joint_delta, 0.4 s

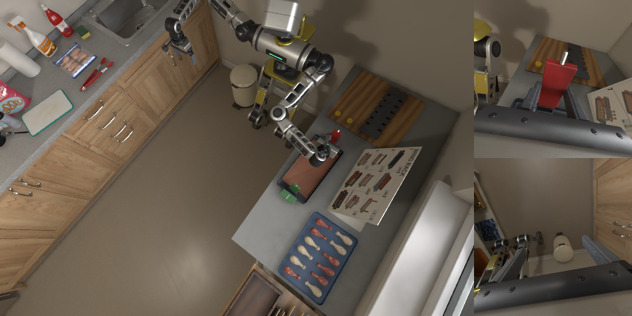R joints 23 115 -16 109 114 -90 11, 308 -458 282, 0 0 -100, 0 -100 0, 110. L joints 66 -16 84 90 -131 -101 -83, 231 445 149, -90 7 -43, 6 100 2, 44. Torso joints 392. Base. Camera 858 397 1281, -21 -26 -94, -58 81 -9

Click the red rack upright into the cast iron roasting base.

R500500500500500500500500 L494504511478504491503490
